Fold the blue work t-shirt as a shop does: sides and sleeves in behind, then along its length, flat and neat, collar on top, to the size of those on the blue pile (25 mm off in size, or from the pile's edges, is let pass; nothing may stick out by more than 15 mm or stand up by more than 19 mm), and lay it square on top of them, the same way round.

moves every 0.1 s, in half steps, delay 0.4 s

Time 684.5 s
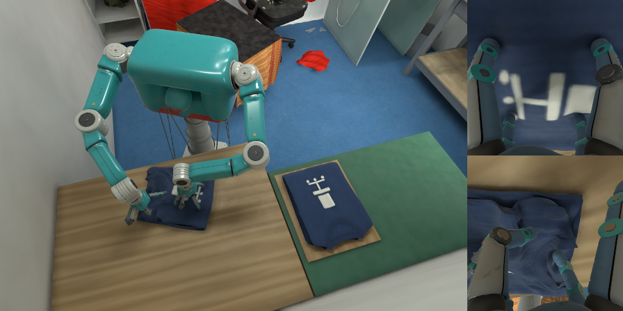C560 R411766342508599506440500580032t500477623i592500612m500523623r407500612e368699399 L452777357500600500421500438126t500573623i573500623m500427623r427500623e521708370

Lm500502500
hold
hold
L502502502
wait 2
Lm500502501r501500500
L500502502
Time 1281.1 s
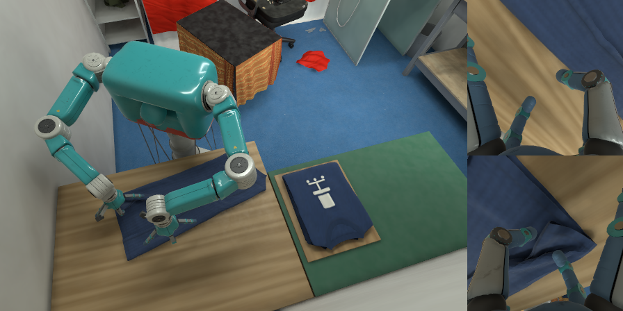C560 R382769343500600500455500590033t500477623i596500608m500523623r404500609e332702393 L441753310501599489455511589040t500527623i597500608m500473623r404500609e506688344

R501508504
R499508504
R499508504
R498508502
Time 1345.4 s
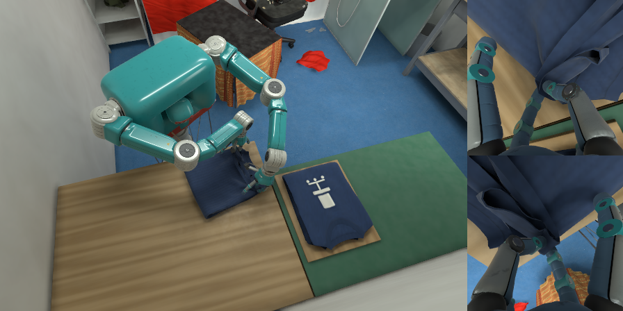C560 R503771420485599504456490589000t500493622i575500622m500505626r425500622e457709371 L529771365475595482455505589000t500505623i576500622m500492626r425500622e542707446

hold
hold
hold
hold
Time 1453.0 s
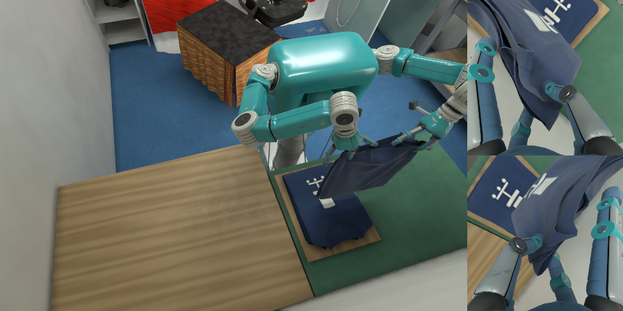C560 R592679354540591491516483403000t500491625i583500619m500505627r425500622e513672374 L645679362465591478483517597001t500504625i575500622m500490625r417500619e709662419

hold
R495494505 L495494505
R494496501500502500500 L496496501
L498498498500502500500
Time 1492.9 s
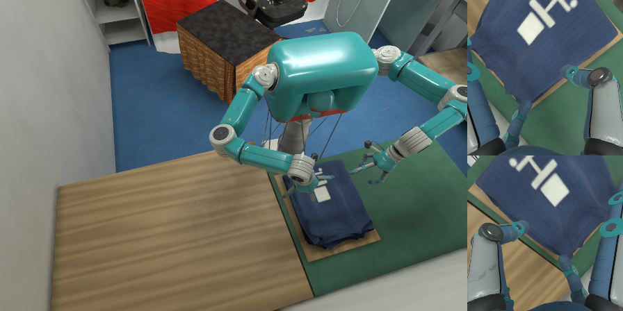C560 R570725347536593511526501403055t500466623i593500611m500535624r408500612e493696378 L627725361464593491473499596055t500534623i596500608m500465623r404500608e704681410

R490494530 L491496532504500501500
R492496526 L494496525
R494498517 L496498517
R498498510 L498498510
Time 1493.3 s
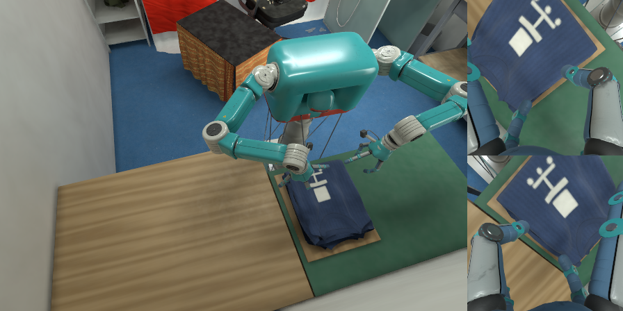C560 R566723356536592513527504404055t500466623i593500611m500535624r408500612e486695381 L625723371463593492473497596055t500534623i596500608m500465623r404500608e706679412

hold
L498496502
R498496502
hold
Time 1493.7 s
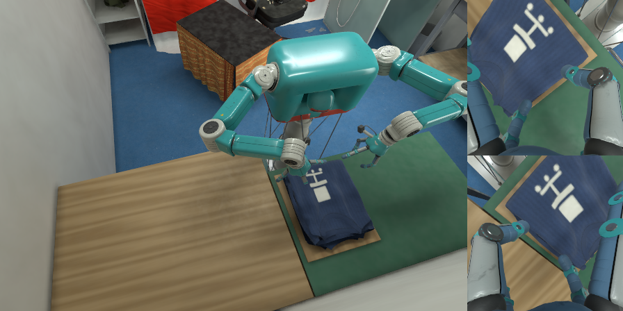C560 R565723361535593514527505404055t500466623i593500611m500535624r408500612e484695383 L623723375463593494473495596055t500534623i596500608m500465623r404500608e707678412

hold
R500498502
L500500502
R501500504 L499502504
R501506510498500498500 L497506509496502499500
R500510514493500497500 L496510513493502497500
R498514516491500497500 L494514515491500497500
R499518518490500498500 L492516515490500498500
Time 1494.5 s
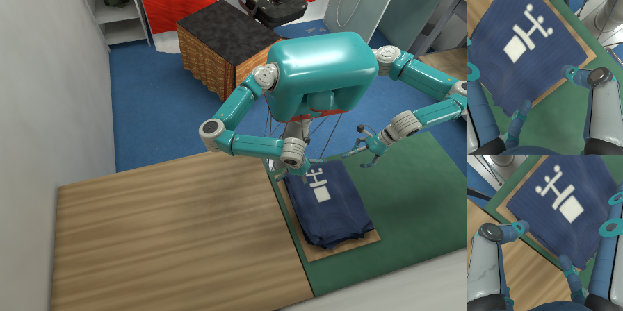C560 R565723361535593514527505404055t500466623i593500611m500535624r408500612e483695383 L623723376462593494473495596055t500534623i596500608m500465623r404500608e707678412

R501520520490500498500 L492520517490500498500
R501520520490500498500 L492520517490500498500
R499520520490500498500 L492520517490500498500
R499520522490500498500 L492520517488500498500
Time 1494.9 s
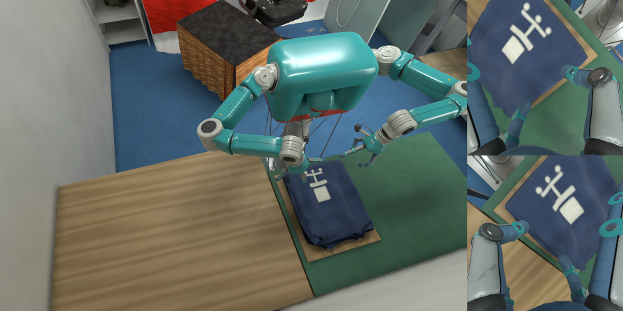C560 R565726363537592510527500404055t500466623i593500611m500535624r408500612e481696385 L622726378464593490474500597055t500534623i596500608m500465623r404500608e707679412

R501518522490500498500 L491518518488500498500
R501518520490500498500 L491518520490500498500
R501520518490500498500 L492518517491500497500e491498495
R501518518491500497500 L494516515491500497500e491498495
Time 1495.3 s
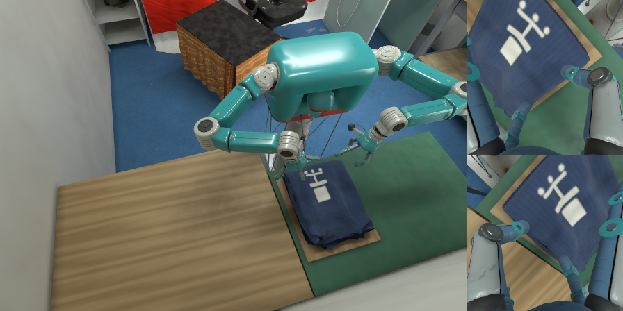C560 R565731367538592503526492404055t500466623i593500611m500535624r408500612e477698388 L621731381466592483474508596055t500534623i596500608m500465623r404500608e708680412

R500512514493500497500 L494512511491500497500
R500506510496500499500 L497508509
R499502506 L499504506498500498500
R498498502498500500500 L500498502
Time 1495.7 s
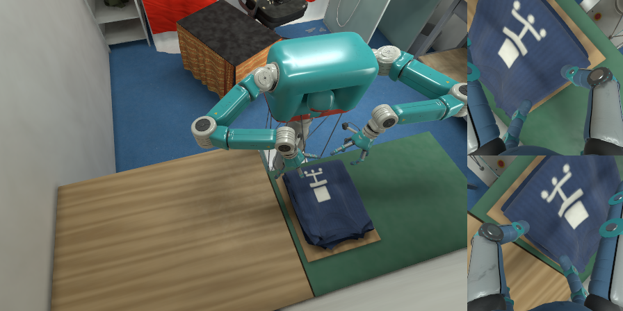C560 R565736371540592495526484405055t500466623i593500611m500535624r408500612e475700390 L619736384468591476474516595055t500534623i596500608m500465623r404500608e707680412

hold
hold
hold
hold
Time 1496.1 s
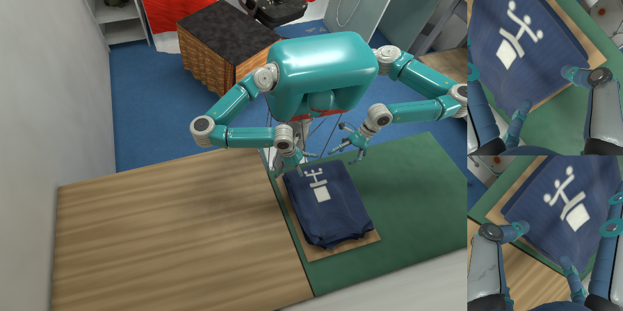C560 R565738373541591492526480405055t500466623i593500611m500535624r408500612e473701392 L618738386469591472475521594055t500534623i596500608m500465623r404500608e706681411

R502504500502500500500 L500502500502500502500
R503510495504500501500 L502510498504500501500
R505520493507500503500 L503520493507500503500
R505528491510500502500 L505528491511500504500
R505532491512500502500 L505532491513500504500
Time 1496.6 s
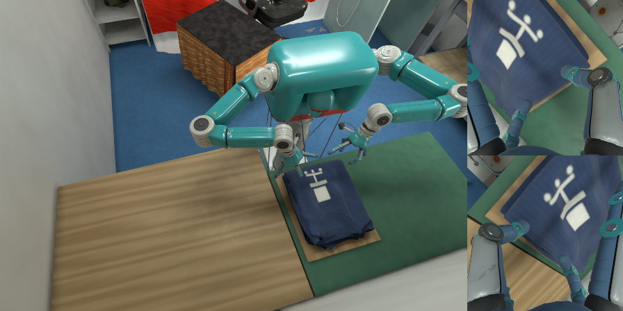C560 R565738373541591492526480406055t500466623i593500611m500535624r408500612e473701392 L618738386469591472475521595055t500534623i596500608m500465623r404500608e706681411

R505532491510500502500 L503534493513500504500
R505536493510500502500 L503534493510498502500
R503536495510500502500 L503534495510498502500
R502534500510500502500 L502534498510500502500
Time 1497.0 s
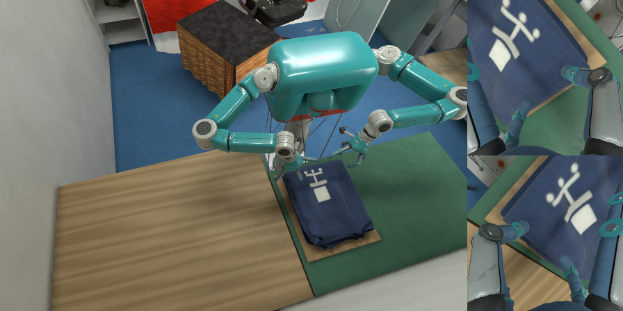C560 R566743371540592498526487404055t500466623i593500611m500535624r408500612e475704391 L619743384467592478474514596055t500534623i596500608m500465623r404500608e707684411

R502532500509500503500 L502532500509500503500
R502522500507500503500 L500522502507500503500
R500512502504500501500 L500514502
R500504502 L500506500502500500500
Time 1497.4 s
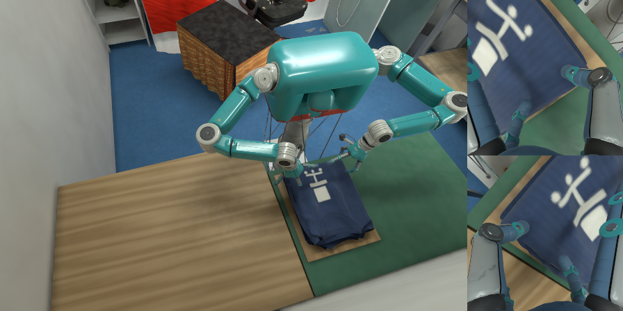C560 R567752370538592506526495404055t500466623i593500611m500535624r408500612e478708389 L620752382465593486473505596055t500534623i596500608m500465623r404500608e707690411

hold
hold
hold
hold
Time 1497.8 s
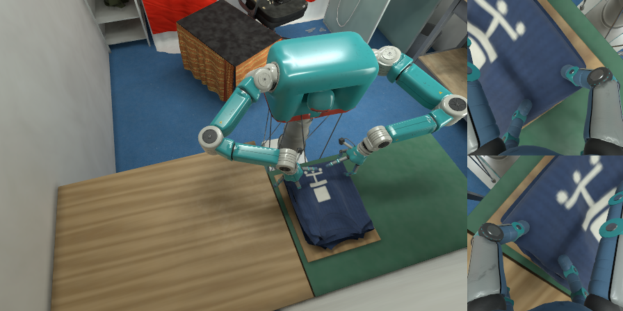C560 R567757369536593510526500404055t500466623i593500611m500535624r408500612e480711389 L620757382463592490473500596055t500534623i596500608m500465623r404500608e707695411

R498500502 L498498502
R498502500 L498502502
R500504500 L500506502
R500506502 L500506502
R500506502 L500504502
R498506502 L500504502
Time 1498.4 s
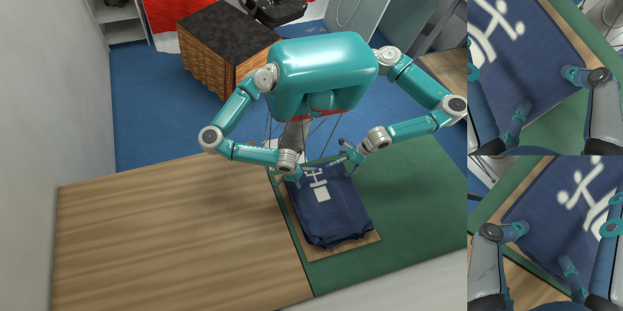C560 R567757369537593510526500404055t500466623i593500611m500535624r408500612e480712389 L620757382464593490473500596055t500534623i596500608m500465623r404500608e706695411

R498506502 L500506502
R500506502 L500506502
R500506502 L498506502
R498506502 L498506502
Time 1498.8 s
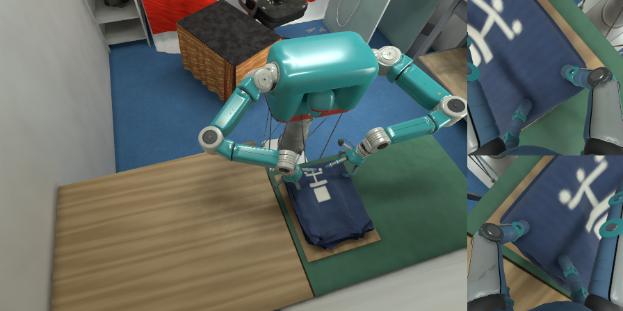C560 R567759369537593510526500404055t500466623i593500611m500535624r408500612e480713389 L620759382464593490473500596055t500534623i596500608m500465623r404500608e706696411

R498506500 L500506502
R500506500 L500506502
R500506502 L500506500500502500500
R498506502 L500506500
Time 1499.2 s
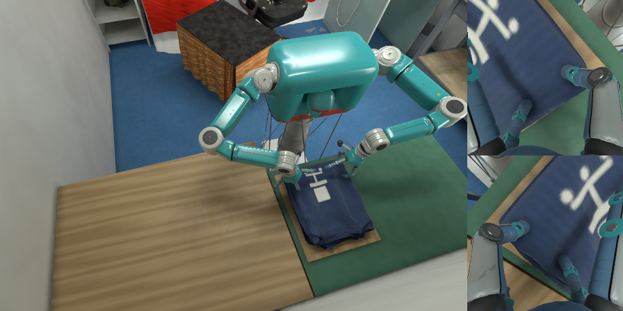C560 R567761370537593510526500404055t500466623i593500611m500535624r408500612e480714390 L620761383464593490473500596055t500534623i596500608m500465623r404500608e706697411

R498506502 L500506502
R500506502 L500504502
R500506500 L500506502
R500506500 L500506502
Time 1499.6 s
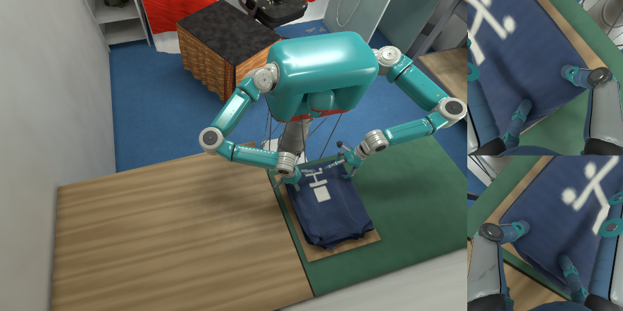C560 R567763369536593510526500404055t500466623i593500611m500534624r408500612e480715390 L620763382464593490474500597055t500534623i596500608m500465623r404500608e706698411

R500506502 L500506502
R500506502 L500508502
R500508502t500499500m500501500 L498508502
R500498500 L500498500
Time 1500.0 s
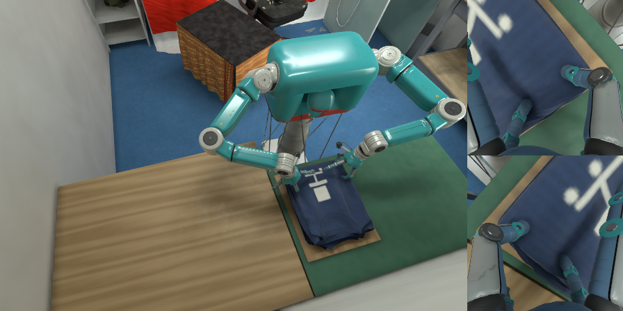C560 R567764369537593510526500403055t500466623i593500611m500534624r408500612e480715390 L620764383464593490474500597055t500534623i596500608m500466623r404500608e706699411

Rm500501500
R500498502 Lt500501501
Rm500502500
hold
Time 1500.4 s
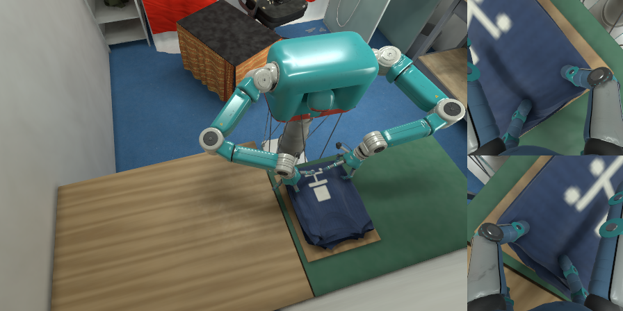C560 R567765369537593509526499403054t500466623i593500611m500534623r408500612e480716390 L620765383464593490474500597055t500534623i596500608m500465623r404500608e706700411

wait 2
R498500502 L498500502
R498500502500498502500 L498502502
R500502500m500501501
R500502500 L498504502
R500502502 L498504502
R500504502 L500506502
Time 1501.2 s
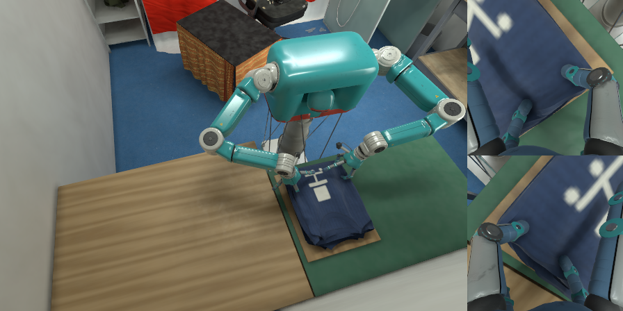C560 R567765370537593510526500403055t500465623i593500611m500534623r408500612e480716390 L620765382464593490474500597055t500535624i596500608m500466623r404500608e706700411

Lt500500499m500499501
hold
hold
hold
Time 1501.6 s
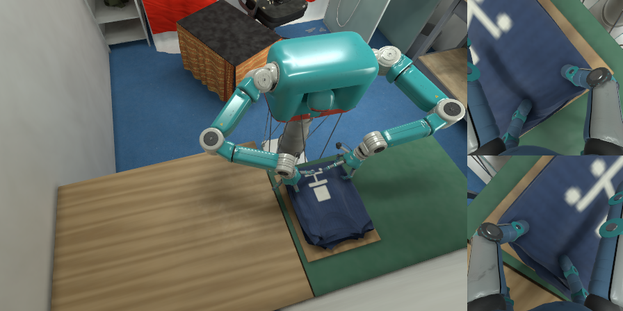C560 R567765370536593510527500404055t500465623i593500611m500534623r408500612e480716390 L620765382464593490474500597055t500534623i596500608m500466623r404500608e706700411

Lt500500501
Rm500502501
hold
Rt500501500
hold
hold
Lt500501500
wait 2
R500502500 L498502502
R500498500t500500501 L498500502
R500492500 L498494502
R500486502m500502501 L500488500
R500482502 L500482500m500499500
R500478500t500500499 L500478502t500500501
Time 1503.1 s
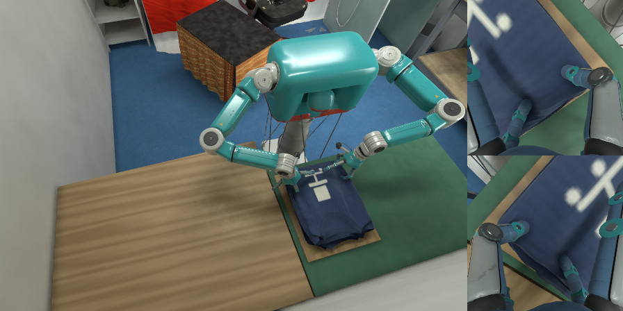C560 R567765370536593510527500404055t500466623i593500611m500534623r408500612e480716390 L620765383464593490474500596055t500534623i596500608m500466623r404500608e706700411

R500478500m500499500 L498478502500498498500
R500478500m500499499 L500478500m500501500
R498478500 L498478500t500500499
R500478502 L500478502t500500499
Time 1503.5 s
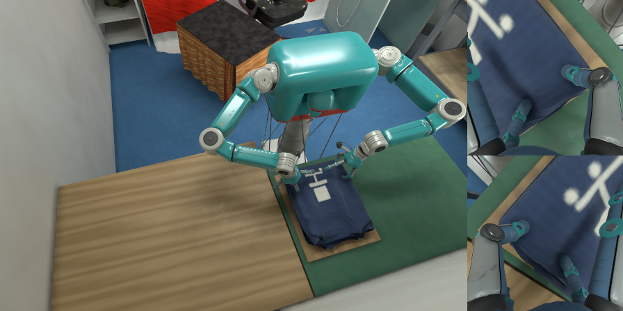C560 R567763370536593510527500404056t500466624i593500611m500536624r408500612e480715390 L620763382464593490474500597056t500535623i596500608m500465624r404500608e706699411

R500480502 L500480502
R500482500 L500482500
R500486500502502500500 L498486500
R500490502 L498492502
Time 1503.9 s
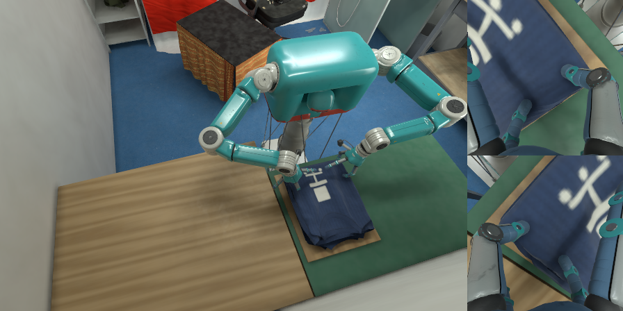C560 R567759369536593510527500404055t500466623i593500611m500535623r408500612e480713389 L620759382464593490473500596056t500535624i596500608m500465624r404500608e706696411

L500496502
L500496502
hold
hold
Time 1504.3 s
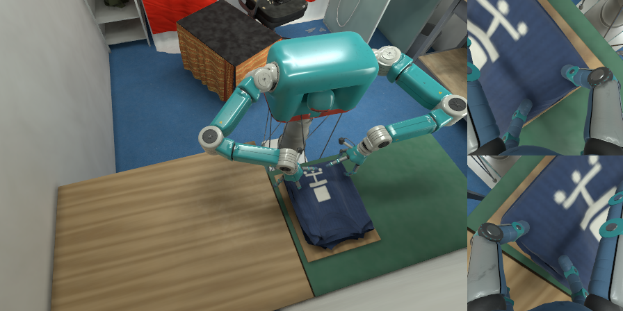C560 R567755369536593511526501404055t500466623i593500611m500535623r408500612e480711389 L620755382464593490473500596055t500535623i596500608m500466624r404500608e706694411

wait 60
R498496498500500498500
R497494492
R494492485501500496500
R491492477501500492500
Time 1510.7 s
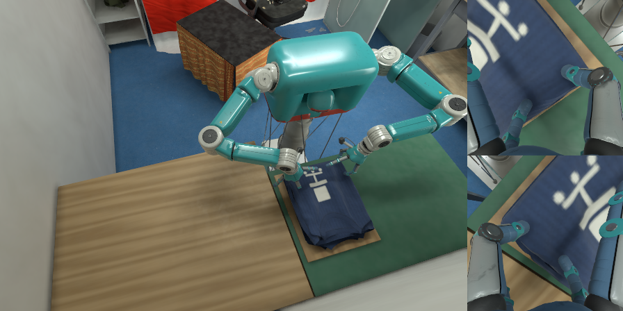C560 R567755369536593511526501404055t500466623i593500611m500535623r408500612e480711389 L620755382464593490473500596055t500535623i596500608m500466624r404500608e706694411

R487492470500500490500
R485492466502500490500
R484492462502500490500
R484494460502500488500
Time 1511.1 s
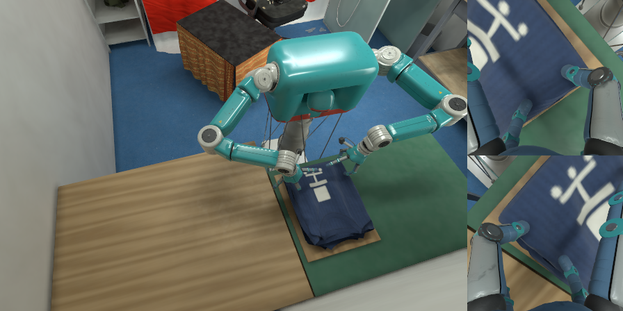C560 R566754367538592511526501404055t500466623i593500611m500535623r408500612e480711389 L620755382464593490473500596055t500535623i596500608m500466624r404500608e706694411

R486496460502500488500
R486498462502500488500
R486500462504500485500
R486504460504500485500
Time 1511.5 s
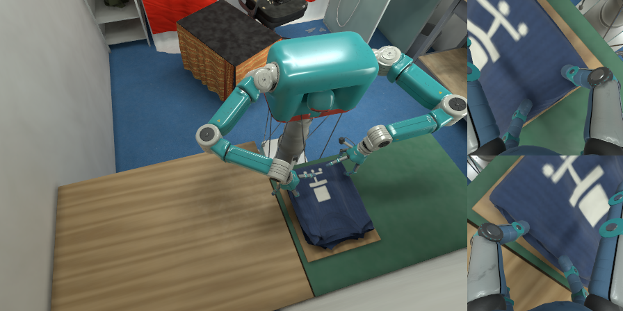C560 R563753358546588513527500404055t500466623i593500611m500535623r408500612e478711390 L620755382464593490473500596055t500535623i596500608m500466624r404500608e706694411

R488508459502500486500
R488510461504500487500
R488512463504500487500
R489514465502500486500
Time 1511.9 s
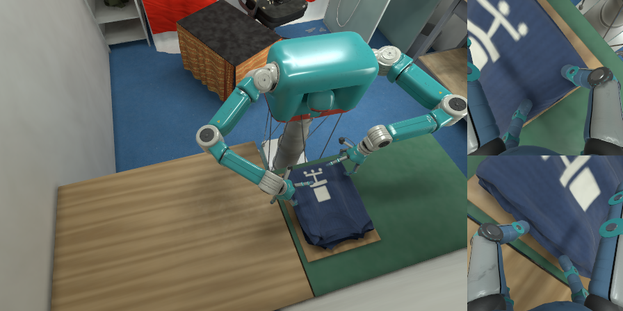C560 R560753348556581515527500404055t500466623i593500611m500535623r408500612e478714391 L620755382464593490473500596055t500535623i596500608m500466624r404500608e706694411

R489516469502500488500
R492512477503500491500
R498506484501500494500
R499502490
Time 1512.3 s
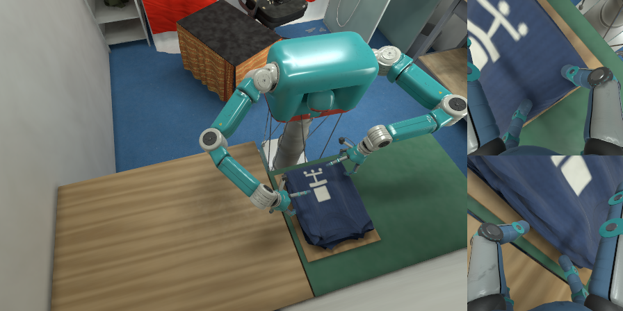C560 R558756341563575518527500404055t500466623i593500611m500535623r408500612e481717390 L620755382464593490473500596055t500535623i596500608m500466624r404500608e706694411

hold
hold
R500498502500500500500
hold
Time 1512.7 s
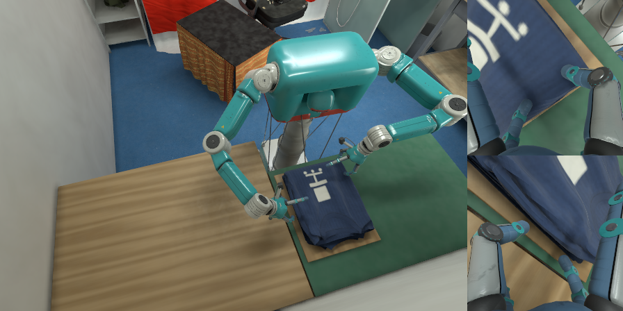C560 R557759336568571519527500404055t500466623i593500611m500535623r408500612e484720389 L620755382464593490473500596055t500535623i596500608m500466624r404500608e706694411

Ri502500498r498500498
Rr507500505
Rr506500504
Rr515500509
Rr519500510
Rr520500509
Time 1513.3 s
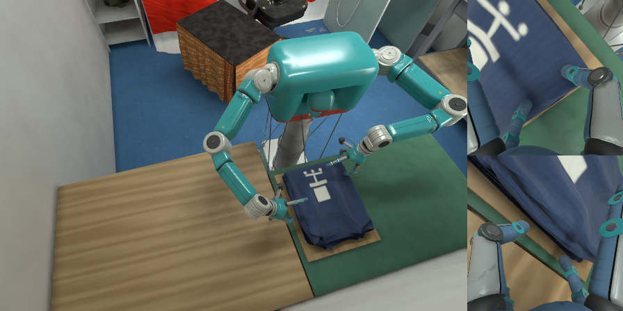C560 R556759335568571519527500404055t500466623i593500611m500535623r408500612e485720389 L620755382464593490473500596055t500535623i596500608m500466624r404500608e706694411

Rr520500507
Rr521500505
Rr521500504
Rr522500502
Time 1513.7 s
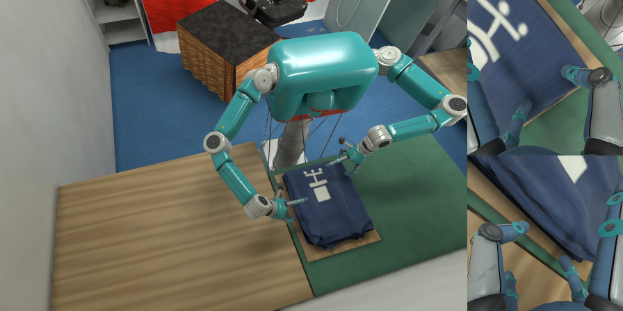C560 R557759335568571519527500404055t500466623i592500612m500535623r426500624e485720389 L620755382464593490473500596055t500535623i596500608m500466624r404500608e706694411

Rr522500500
Rr521500499
Rr521500497
Rr500500499
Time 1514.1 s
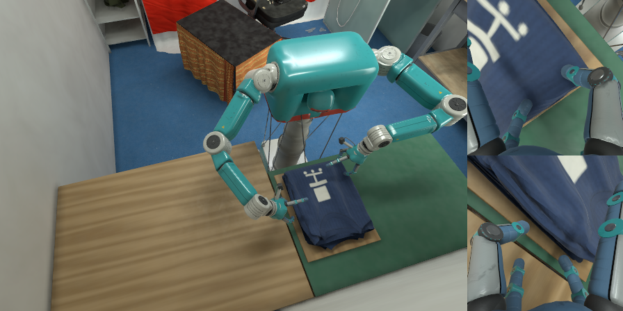C560 R557759335568571519527500404055t500466623i592500612m500535623r450500631e485720389 L620755382464593490473500596055t500535623i596500608m500466624r404500608e706694411

Rr506500498
Rr512500496
Rr516500495
Rr513500495
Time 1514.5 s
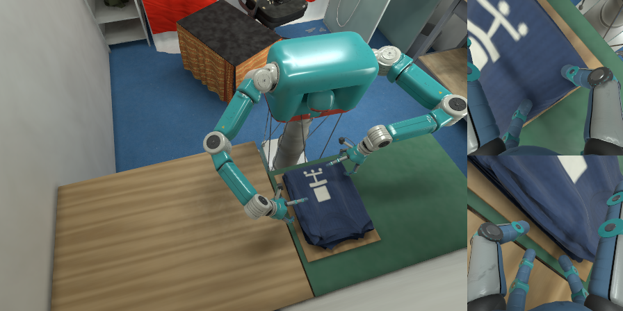C560 R556759335568571519527500404055t500466623i592500612m500535623r474500631e485720389 L620755382464593490473500596055t500535623i596500608m500466624r404500608e706694411

Rr509500495
Rr506500496
Rr505500496
Rr503500498
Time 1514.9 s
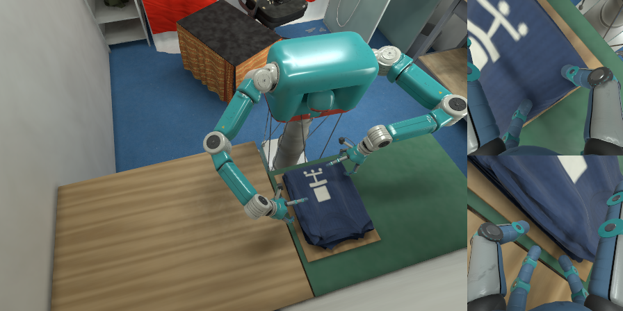C560 R556759335568571519527500404055t500466623i592500612m500535623r486500627e485720389 L620755382464593490473500596055t500535623i596500608m500466624r404500608e706694411

hold
hold
R500502500
R501506496
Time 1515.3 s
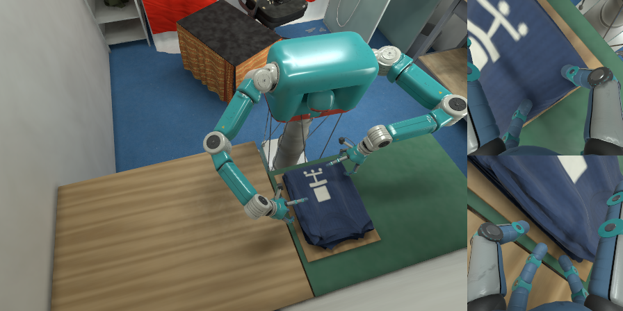C560 R556759335568571519527500404055t500466623i592500612m500535623r496500621e485720389 L620755382464593490473500596055t500535623i596500608m500466624r404500608e706694411

R505514493
R509518491
R511520492
R512520496
R512520500
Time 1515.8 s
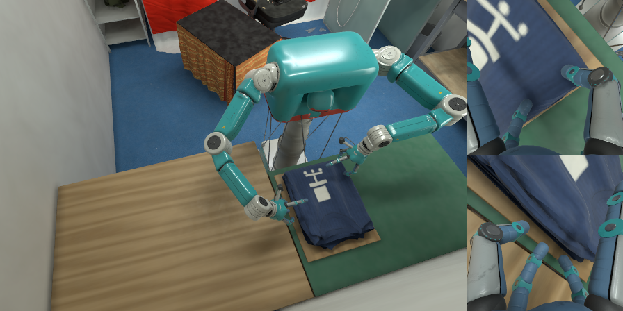C560 R557761335568571519527500404055t500466623i592500612m500535623r496500621e485721388 L620755382464593490473500596055t500535623i596500608m500466624r404500608e706694411

R514518502
R512514502
R509508505
R505502503
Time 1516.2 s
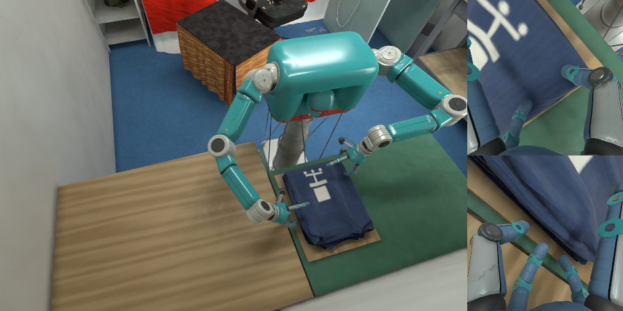C560 R559766333568570519527500404055t500466623i592500612m500535623r497500621e489723387 L620755382464593490473500596055t500535623i596500608m500466624r404500608e706694411

hold
hold
hold
R502496502
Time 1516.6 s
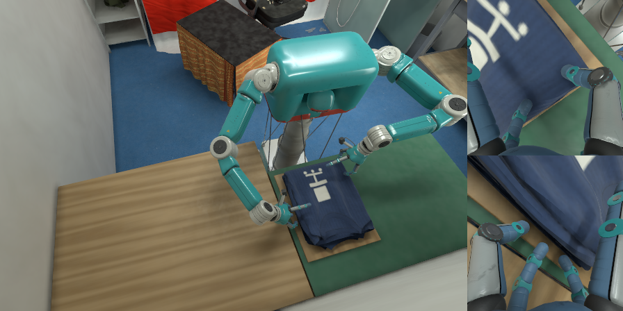C560 R562769333568571519527500404055t500466623i592500612m500535623r497500621e491725387 L620755382464593490473500596055t500535623i596500608m500466624r404500608e706694411

R505496503
R507496505
R507498505
R507498505
R507496505
R507496503500502500500
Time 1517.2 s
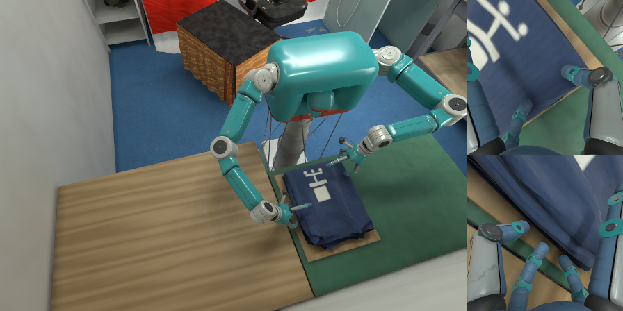C560 R562769333568571519527500404055t500466623i592500612m500535623r497500621e491725387 L620755382464593490473500596055t500535623i596500608m500466624r404500608e706694411

R507496503
R507496505
R507496503
R507496503
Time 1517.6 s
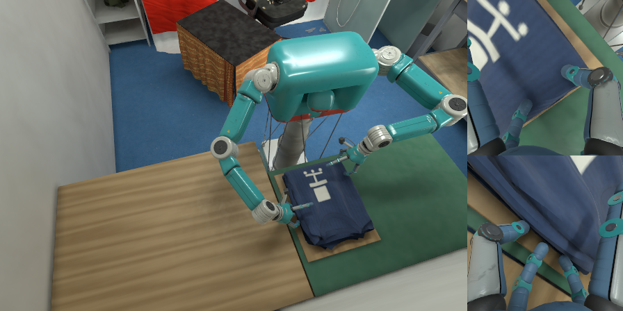C560 R564769334568571519527500404055t500466623i592500612m500535623r497500621e492725387 L620755382464593490473500596055t500535623i596500608m500466624r404500608e706694411

R509496503
R509496505
R509494505
R507494503
